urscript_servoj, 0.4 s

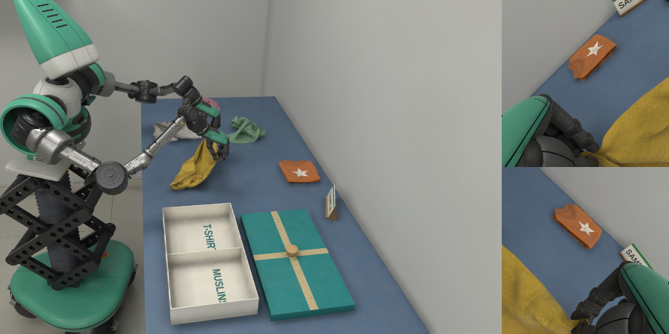R joints 70 17 -45 87 38 -84 25, 627 -28 154, 4 1 -100, 93 36 4, 0, tips 14 38 125, 21 50 126, 8 50 126, -12 47 121, -28 49 109. L joints 67 40 -47 108 39 -93 50, 580 164 153, 3 1 -100, -100 -9 -3, 0, tips 14 -38 124, 21 -52 126, 2 -50 125, -13 -47 121, -28 -49 109. Torso joints 207. Base. Camera 738 -1452 990, 1 85 -52, 100 3 7
servoj([1.2284, 0.3021, -0.7881, 1.5239, 0.6603, -1.4663, 0.4288]) # right
rq_move(255) # right
set_thumb([0.014, 0.038, 0.125]) # right
set_index([0.021, 0.050, 0.126]) # right
set_middle([0.008, 0.050, 0.126]) # right
set_ring([-0.012, 0.047, 0.121]) # right
set_little([-0.028, 0.049, 0.109]) # right
servoj([1.1699, 0.7015, -0.8119, 1.8804, 0.6737, -1.6209, 0.8766]) # left
rq_move(255) # left
set_thumb([0.014, -0.038, 0.124]) # left
set_index([0.021, -0.052, 0.126]) # left
set_middle([0.002, -0.050, 0.125]) # left
set_ring([-0.013, -0.047, 0.121]) # left
set_little([-0.028, -0.049, 0.109]) # left
set_torso([0.207])
set_base([0.000, 0.000, 0.0000])

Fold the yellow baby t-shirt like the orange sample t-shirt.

servoj([1.3601, 0.2987, -0.7466, 1.5626, 0.7179, -1.5812, 0.4465]) # right
set_thumb([0.021, 0.080, 0.100]) # right
set_index([0.019, 0.025, 0.113]) # right
set_middle([0.005, 0.039, 0.119]) # right
servoj([1.3221, 0.6603, -0.7591, 1.8862, 0.7366, -1.7727, 0.8512]) # left
set_thumb([0.021, -0.079, 0.100]) # left
set_index([0.019, -0.027, 0.113]) # left
set_middle([0.005, -0.039, 0.119]) # left
set_little([-0.028, -0.050, 0.109]) # left
set_base([0.000, 0.000, 0.0001])
